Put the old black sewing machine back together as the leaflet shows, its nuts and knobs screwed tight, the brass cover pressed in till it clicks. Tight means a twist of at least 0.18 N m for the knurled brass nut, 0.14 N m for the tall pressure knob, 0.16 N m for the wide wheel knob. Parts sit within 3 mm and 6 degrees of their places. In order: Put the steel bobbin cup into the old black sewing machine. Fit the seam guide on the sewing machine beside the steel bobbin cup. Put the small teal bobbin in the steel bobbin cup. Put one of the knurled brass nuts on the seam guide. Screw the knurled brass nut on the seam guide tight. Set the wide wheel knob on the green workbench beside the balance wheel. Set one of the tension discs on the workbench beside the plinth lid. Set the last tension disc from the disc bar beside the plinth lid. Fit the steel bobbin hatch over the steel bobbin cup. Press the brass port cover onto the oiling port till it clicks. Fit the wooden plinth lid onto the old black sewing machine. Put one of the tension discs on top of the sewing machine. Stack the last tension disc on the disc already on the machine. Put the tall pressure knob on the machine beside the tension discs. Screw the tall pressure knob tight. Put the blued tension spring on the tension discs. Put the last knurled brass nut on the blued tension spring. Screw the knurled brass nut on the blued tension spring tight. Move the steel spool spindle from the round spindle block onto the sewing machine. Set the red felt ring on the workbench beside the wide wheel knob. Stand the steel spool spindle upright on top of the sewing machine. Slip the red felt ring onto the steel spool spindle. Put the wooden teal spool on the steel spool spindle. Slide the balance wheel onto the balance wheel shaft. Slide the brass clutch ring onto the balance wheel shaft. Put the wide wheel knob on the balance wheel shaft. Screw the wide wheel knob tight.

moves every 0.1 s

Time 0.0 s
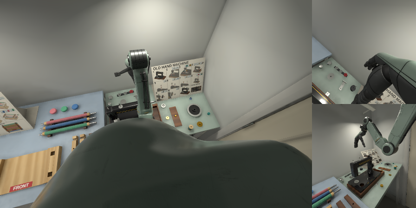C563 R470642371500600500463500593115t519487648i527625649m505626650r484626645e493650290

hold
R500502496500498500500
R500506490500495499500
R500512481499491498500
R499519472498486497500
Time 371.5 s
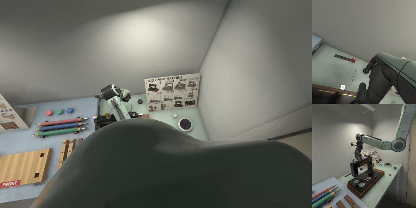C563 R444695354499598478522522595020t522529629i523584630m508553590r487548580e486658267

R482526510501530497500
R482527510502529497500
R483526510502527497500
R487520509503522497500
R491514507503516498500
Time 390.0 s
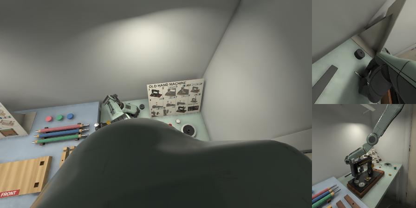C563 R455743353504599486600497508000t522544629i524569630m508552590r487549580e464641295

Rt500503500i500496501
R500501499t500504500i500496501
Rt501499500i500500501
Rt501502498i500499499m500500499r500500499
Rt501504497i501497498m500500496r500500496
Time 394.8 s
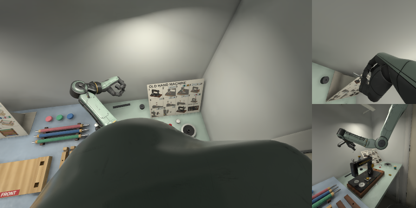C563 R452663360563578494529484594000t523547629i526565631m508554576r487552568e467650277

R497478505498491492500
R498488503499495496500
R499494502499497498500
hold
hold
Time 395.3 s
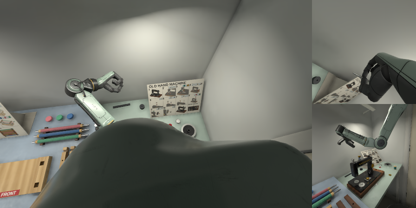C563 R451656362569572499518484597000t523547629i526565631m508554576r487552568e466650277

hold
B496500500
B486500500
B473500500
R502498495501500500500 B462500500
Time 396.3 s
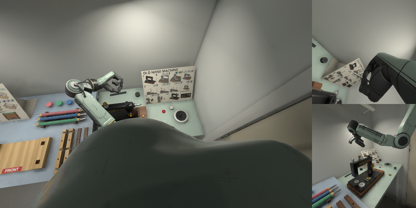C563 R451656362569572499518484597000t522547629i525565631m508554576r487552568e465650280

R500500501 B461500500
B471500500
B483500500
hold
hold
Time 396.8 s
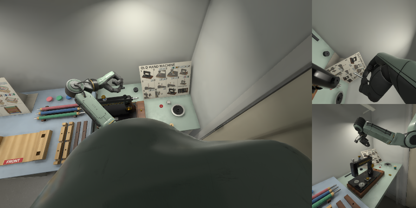C563 R451656362569572499518484597000t522547629i525565631m508554576r487552568e466650277

hold
hold
hold
hold
hold
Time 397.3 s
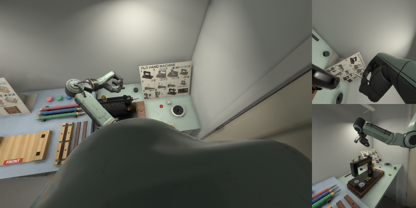C563 R451656362569572499518484597000t522547629i525565631m508554576r487552568e466650278

hold
hold
hold
R500502498499498497500
R500505498498495492500
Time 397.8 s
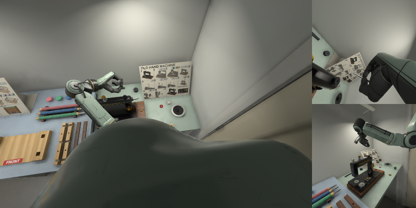C563 R451657362572570500516484598000t522547629i525565631m508554576r487552568e466650277

R499508498497490486500
R498511498496487481500
R499511496495486477500
R499509495495486475500
R498507495494487475500
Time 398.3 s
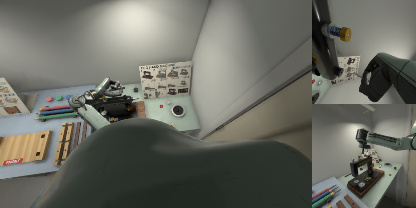C563 R452660361591540513489491599000t522547629i525565631m508554576r487552568e470653269

R498507496493488476500
R499513498496490484500
R500518498498492494500
R501516499499496499500t501505498
R500509500
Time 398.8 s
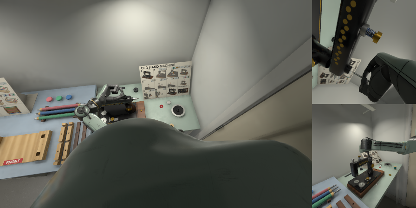C563 R451667360595518527472502596000t522547629i525565631m508554576r487552568e474656264

R500504500
R500502500t500503499i501494496
Rt500502499i501496497
Rm500500501r500500501
Rm500500502
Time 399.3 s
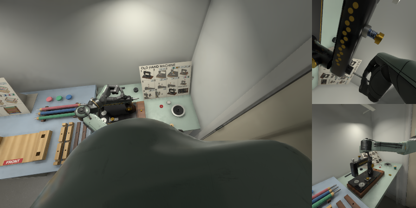C563 R451667360595519527472502596000t522547629i525565631m508554576r487552568e474656264

Rr500499502
hold
hold
R500501500
R499502499501500502500
R499503499501500503500
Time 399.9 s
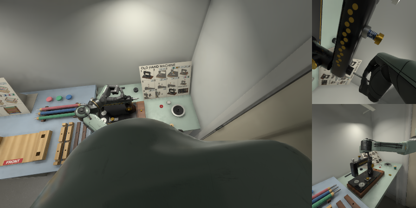C563 R451668360594520527472501596000t522547629i525565631m508554578r487551570e474656264

R499503500
R500502500
R500502500
R500502500
R500501500
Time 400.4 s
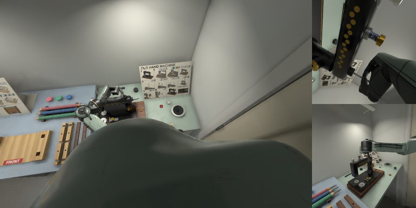C563 R451670360594521527472501596000t522547629i525565631m508554578r487551570e475656264

R500502500
R500504500
R500505500
R500505500
R500505500
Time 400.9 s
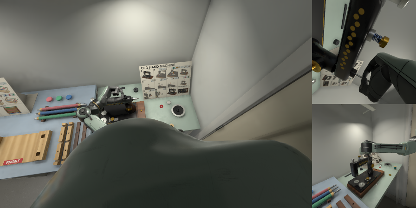C563 R451672360594521527472501596000t522547629i525565631m508554578r487551570e475656264

R500505500
R500504500
hold
hold
hold
Rt500501500i500498499
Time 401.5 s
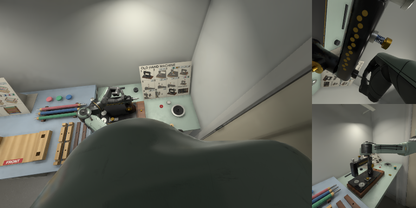C563 R451673360594521527472501596000t522547629i525565631m508554578r487551570e475656264

Rt499500500i500499500
Rt500499500i500501500
hold
Rt500498500i500502500
Rt500497500i499504500m500500502r500499502
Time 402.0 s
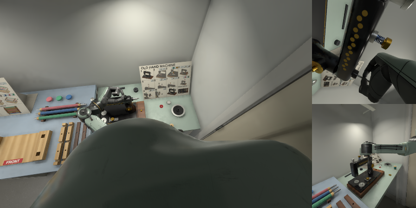C563 R451673360594521527472501596000t522545629i525567631m508554578r487550570e475656264

Rt500494500i499507500r500498506
Rt500491500i499509500m500497506r500499506
Ri499507500m500499505r500499506
Rm500500507r500500504
Rm500501506
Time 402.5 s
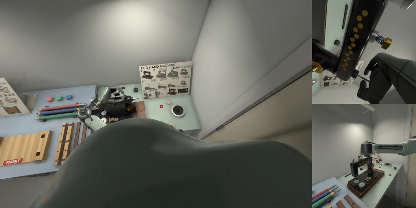C563 R451673360594521527472501596010t522536629i523577631m508552587r487549579e475656264

hold
Rr500500501
hold
hold
hold
hold
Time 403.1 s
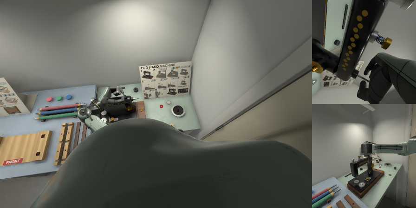C563 R451673360594521527472501596011t522535629i523577631m508552589r487549580e475656264

hold
hold
hold
R497493499t501497500i500503500
R494485498t500493501i499507500
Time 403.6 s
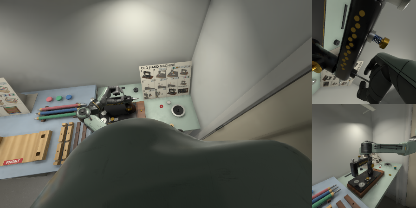C563 R450672360594521527472501596012t522534629i523578631m508552589r487549580e474656264

R490477497t500494500
R490472497499500500500
R498471503490501500500
R509475510479502500500
R522490516472503502500
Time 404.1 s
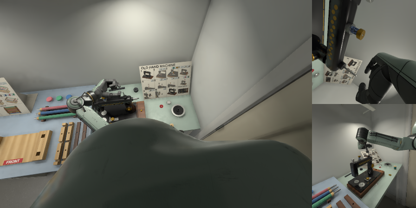C563 R449658361594525522473516595021t522529629i522584631m508553589r487549580e470654269

R533505520470504506500
R541518520472506511500
R546527518476507514500
R547533514484507516500
R546536511492507518500
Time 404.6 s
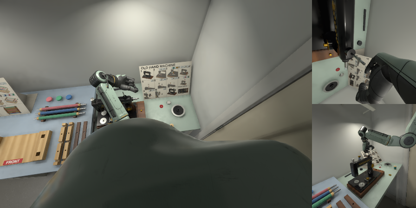C563 R473673370586551493474554580021t522529629i522584631m508553589r487549580e475651282

R544538507500506518500
R543540504506505518500
R542542503509504519500
R541543502510505521500
R538544501510506522500
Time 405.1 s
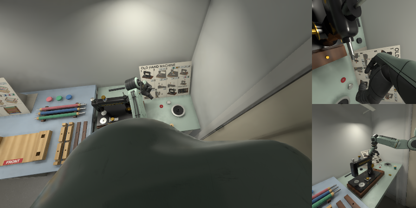C563 R495697372560580493466534588021t522529629i522584631m508553589r487549580e492657272

R536544501509507523500
R534544500508508525500
R532545500508510526500
R530549500508511526500
R527552499507511524500
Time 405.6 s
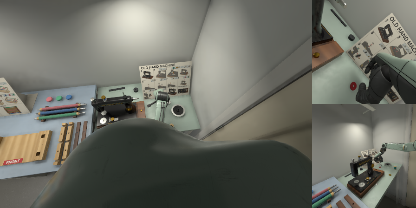C563 R510721373519598497472508596021t522529629i522584631m508553589r487549580e501659262

R520547499504509518500
R511538500502506510500
R504526500502503504500
R500515499
R499507499
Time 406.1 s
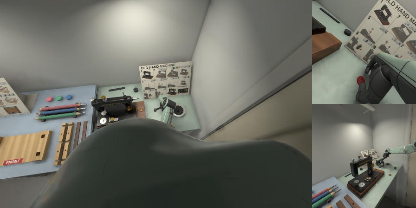C563 R515739373500600500481500598021t522529629i522584631m508553589r487549580e504659264

hold
hold
hold
hold
R499505501
R499509501
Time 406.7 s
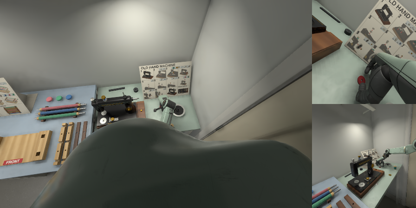C563 R515740373500600501481500598021t522529629i522584631m508553589r487549580e504659264

R499509500499499501500
R500507501
R500504501500500500500
hold
hold
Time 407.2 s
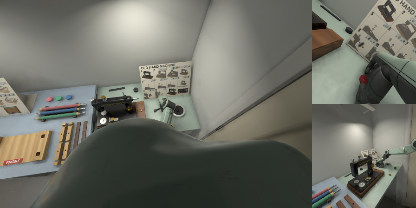C563 R515743373500600500480500598020t522529629i523584631m508553589r487549580e505659266

Rt500504500i500496500
Rt500505500i501495500
Ri501495500
Ri501495500
Rt500501500i500495500
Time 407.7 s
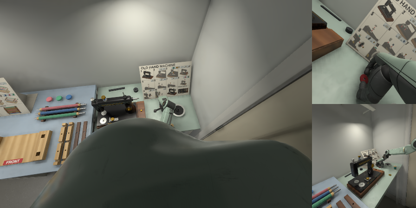C563 R515743373500600500480500598013t522533629i524578630m508553589r487549580e505659266

Rt500502500i500495500
Rt500500499i500499499
Rt501503498i501497498m500500497r500500497
R500496500t501504498i501496498m500500496r500500496
R500489500t500506498i501494498m500500496
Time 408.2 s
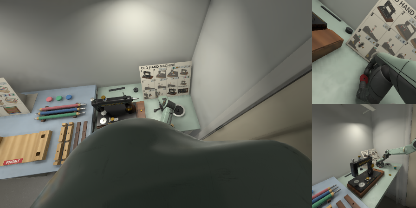C563 R515742373500600500480500598012t523534629i524577631m508553586r487549576e505659265

R497478499t500506498i501492498m500500496r500500497
R491465498500498500500t500507497i501492497m500500496r500500497
R483456497500496500500i501491496m500500496r500500497
R475451496500494500500m500500496r500501497
R470449495500492499500
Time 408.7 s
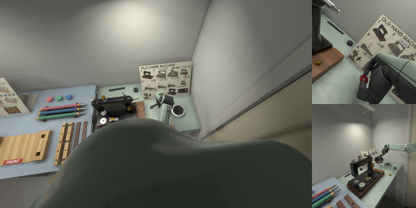C563 R508723372500600501475500597012t523534629i523577631m508553580r487549572e502660260

R467449494500492499500m500500497r500501497
R465450493500492500500
R464452493499492500500m500501497r500501497
R463452493499492500500
R463452494499492500500
